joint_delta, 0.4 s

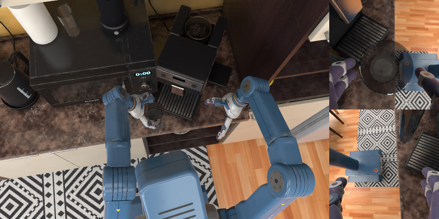R joints 167 17 95 11 -80 -5, 475 -214 236, -12 47 -88, 99 2 -13, 126, tips 0 -75 146, 12 74 147, -12 74 147. L joints 153 -13 87 45 -68 -13, 562 22 173, -2 -50 -87, -100 2 1, 103, tips 0 63 146, 12 -58 147, -12 -57 147. Torso joints 671. Camera 169 38 1406, 30 -5 -95, -16 -99 0

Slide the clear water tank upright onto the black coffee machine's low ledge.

R499463637732653384500i500500500m500500500 L536598462391435538497t500496500i500500499m500499500
